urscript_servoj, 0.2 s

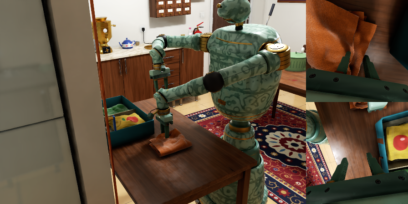R joints 94 64 -91 124 120 -95 -1, 392 -238 992, 0 16 -99, 100 0 0, 50. L joints 84 -10 -113 55 113 -82 88, 484 -53 816, 0 7 -100, -6 -100 -7, 34. Torso joints 342. Base. Camera 1090 1031 1520, -41 -83 -38, -88 47 -5
servoj([1.6338, 1.1125, -1.5909, 2.1685, 2.0974, -1.6604, -0.0208]) # right
rq_move(139) # right
servoj([1.4576, -0.1661, -1.9670, 0.9578, 1.9726, -1.4372, 1.5330]) # left
rq_move(177) # left
set_torso([0.342])
set_base([0.000, 0.000, 0.0000])

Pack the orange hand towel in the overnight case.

servoj([1.6344, 1.1119, -1.5912, 2.1686, 2.0975, -1.6613, -0.0198]) # right
servoj([1.4444, -0.1396, -1.9339, 0.9930, 1.9395, -1.3611, 1.5074]) # left
set_base([0.000, 0.000, 0.0001])
